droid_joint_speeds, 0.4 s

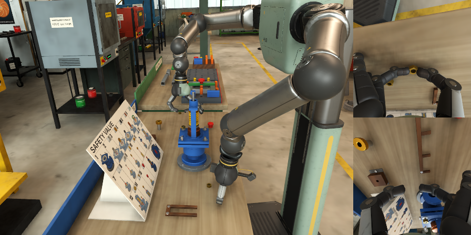R joints 85 41 -104 107 -67 -8 -11, 486 -156 921, 4 13 -99, -97 24 0, 27, tips 0 -23 129, 23 101 130, 0 21 131, -23 101 131. L joints 73 62 -120 110 -41 -24 17, 395 314 784, 12 -6 -99, 38 92 -1, 12, tips 0 18 128, 23 -99 132, 0 -12 129, -23 -96 135. Torso joints 826. Base. Camera 586 1058 1434, -6 -91 -40, -100 8 -4

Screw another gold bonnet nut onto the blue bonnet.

[-0.19, 0.38, 0.10, 0.13, 0.00, -0.32, 1.24, 0.78, 0.000, 0.000, 0.000, 0.000, 0.000, 0.000, 0.000, 0.000, 0.000, 0.000, 0.002, 0.000, 0.17, 0.09, 0.08, 0.20, -0.26, 0.03, 0.07, 1.00, 0.000, -0.004, 0.001, 0.000, 0.019, 0.014, 0.000, 0.006, 0.001, 0.000, 0.010, 0.009, 0.000, 0.000, 0.000, 0.000]
